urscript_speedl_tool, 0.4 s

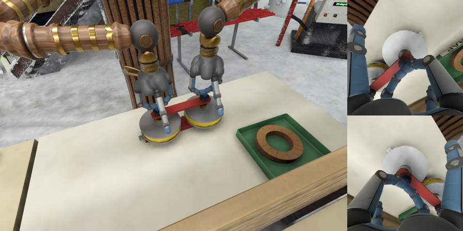R -92 476 494, 1 100 -1, 94 0 35, 0, tips 0 -6 157, 129 0 170, 0 7 157, -128 0 171. L 104 475 568, 0 100 -1, 94 0 35, 0, tips 0 6 159, 130 0 170, 0 -6 158, -128 0 172. Base. Camera 627, -4 73 69, 100 6 0

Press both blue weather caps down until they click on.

speedl(in_tool([-0.001, 0.001, -0.030, 0.00, 0.00, 0.00]), a=5) # right
rq_move(252) # right
set_thumb([0.000, -0.051, 0.033]) # right
set_index([0.049, 0.000, -0.036]) # right
set_middle([0.000, 0.068, 0.050]) # right
set_ring([-0.043, 0.000, -0.033]) # right
speedl(in_tool([-0.002, -0.002, -0.028, 0.00, 0.00, 0.00]), a=5) # left
rq_move(255) # left
set_thumb([0.000, 0.008, 0.009]) # left
set_index([-0.010, 0.000, 0.007]) # left
set_middle([0.000, -0.014, 0.015]) # left
set_ring([0.000, -0.002, -0.002]) # left
set_base([0.000, 0.000, 0.000])
